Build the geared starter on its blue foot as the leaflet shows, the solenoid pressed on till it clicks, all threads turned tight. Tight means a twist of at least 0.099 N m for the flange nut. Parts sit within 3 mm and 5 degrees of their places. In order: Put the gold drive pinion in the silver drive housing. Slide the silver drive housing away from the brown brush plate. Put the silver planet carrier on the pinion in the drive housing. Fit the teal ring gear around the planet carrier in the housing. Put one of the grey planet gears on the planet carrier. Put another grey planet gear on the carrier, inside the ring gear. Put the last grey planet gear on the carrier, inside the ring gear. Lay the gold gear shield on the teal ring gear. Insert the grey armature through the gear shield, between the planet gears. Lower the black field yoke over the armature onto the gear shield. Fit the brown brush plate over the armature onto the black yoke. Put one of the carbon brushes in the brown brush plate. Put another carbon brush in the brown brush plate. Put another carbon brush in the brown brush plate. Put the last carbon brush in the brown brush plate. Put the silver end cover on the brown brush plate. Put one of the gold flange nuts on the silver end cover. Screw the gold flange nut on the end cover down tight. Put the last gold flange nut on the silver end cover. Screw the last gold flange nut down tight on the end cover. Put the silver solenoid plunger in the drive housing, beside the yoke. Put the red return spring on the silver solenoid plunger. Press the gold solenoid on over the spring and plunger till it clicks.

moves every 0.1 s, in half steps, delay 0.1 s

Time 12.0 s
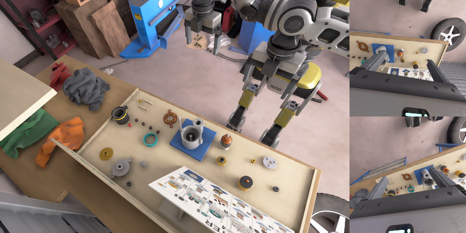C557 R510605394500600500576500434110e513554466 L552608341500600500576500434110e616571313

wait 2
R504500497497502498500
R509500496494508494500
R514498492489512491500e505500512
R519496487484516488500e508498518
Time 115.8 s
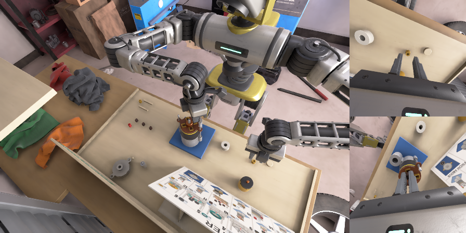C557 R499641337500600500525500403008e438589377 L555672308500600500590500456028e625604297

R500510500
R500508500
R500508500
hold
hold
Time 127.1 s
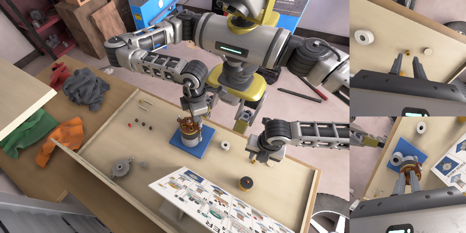C557 R498636339500600500529500404015e437587379 L555672308500600500590501456028e625604297

R442474559500474500500
R424502558500472500504
R414526551500472500500
R415542542502472501504
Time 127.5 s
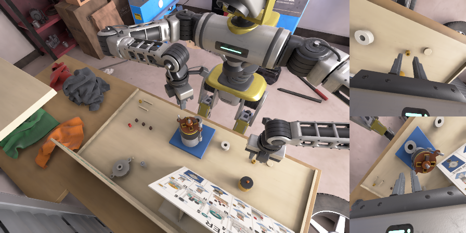C557 R485634350500600499546499411019e429588391 L555672308500600500590501456028e626604297

R417552534502470501500
R416558526502470501503
R417562522500470500500
R418564520500470500500e492526580
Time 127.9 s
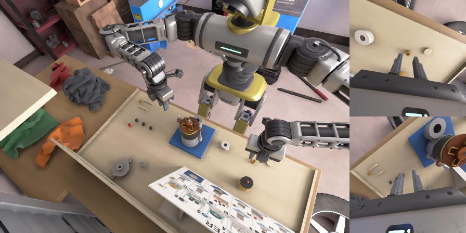C557 R466645357500600500564500423023e422597412 L555672308500600500590501456028e626604297

R419564518500470500500e498520570
R419562518500472500500e502514558
R417562518501472503500
R417558518499474502500
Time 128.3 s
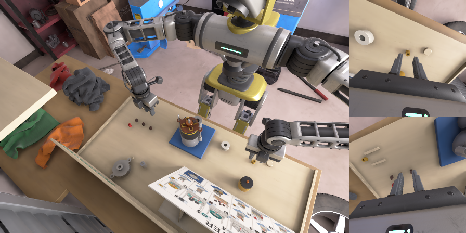C557 R446661362500600500581500441023e421602430 L555672308500600501590500456028e626604297

R420550519500484500500
R425540520
R443526516
R463514513
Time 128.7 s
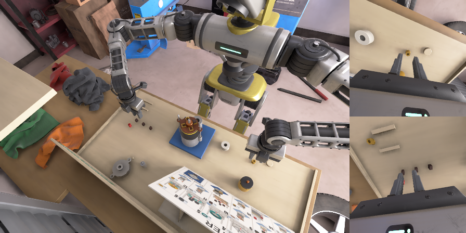C557 R431670366500600500585500447023e422604436 L555672308500600500590500456028e626604297

R480504507
hold
hold
hold
hold
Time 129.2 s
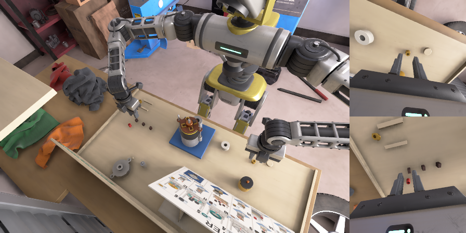C557 R427671367500600500585500447023e423604438 L555672308500600500590500456028e626604297

hold
R503500499
hold
R501500498
hold
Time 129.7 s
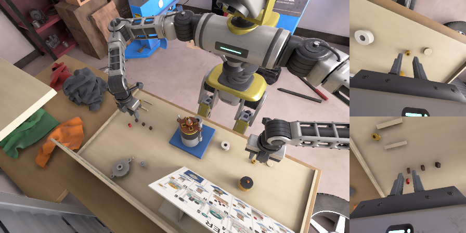C557 R428671367500600500585500447023e423604438 L555672308500600500590500456028e625604297

hold
R500510500500504500500
R501522498500510500500
R501530498500512500500
R501532498500510500500
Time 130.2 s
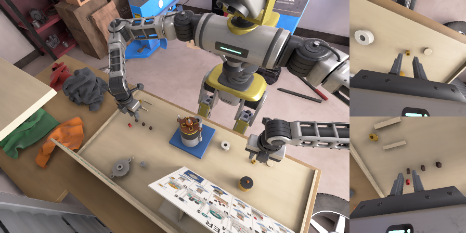C557 R428673366500600500583500444023e423605437 L555672308500600500590500456028e625604297

R501528498
R500522500500502500500
R500512500
hold
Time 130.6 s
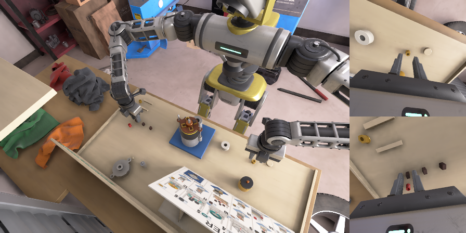C557 R428680366500600500580500440023e423607436 L555672308500600500590500456028e625604297

hold
R500498500500500500491
hold
hold
